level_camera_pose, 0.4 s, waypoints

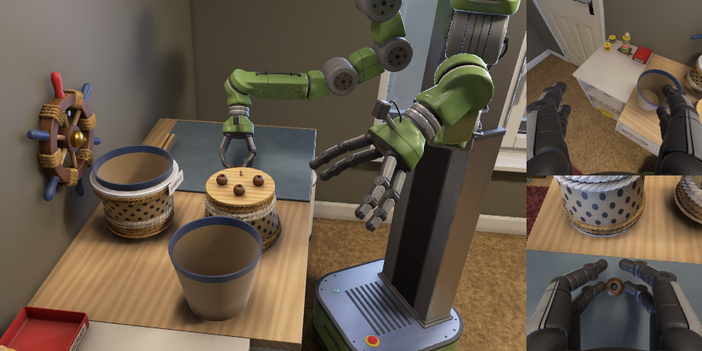R -66 745 1250, -2 77 -64, -100 -1 2, 15, tips 19 -16 145, 18 15 145, -18 21 146, -18 -21 147. L 136 437 662, -73 62 -29, -37 0 93, 126, tips 18 74 147, 18 -74 147, -18 -74 147, -18 74 147. Base. Camera 1613, 1 53 85, 100 -2 0
R483686563498577436400499502015t500500500i500500500m500500500r500500500 L534609415427562471463500593126t500500500i500500500m500500500r500500500 B500500500

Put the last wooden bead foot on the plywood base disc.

R485656538485576437403500523015m500495498r500505498
